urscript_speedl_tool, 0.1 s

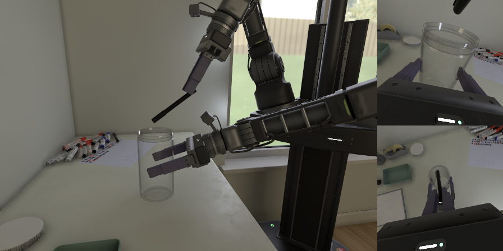R 2 49 583, -47 88 -9, -18 0 98, 13. L -87 250 567, -94 34 -3, -3 0 100, 93. Camera 340, 0 24 97, 100 -1 0

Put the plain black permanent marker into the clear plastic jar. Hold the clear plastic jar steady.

speedl(in_tool([0.013, 0.003, 0.072, 0.03, -0.26, 0.02]), a=5) # right
rq_move(233) # right
speedl(in_tool([0.000, 0.000, 0.000, 0.00, 0.00, 0.00]), a=5) # left
rq_move(44) # left
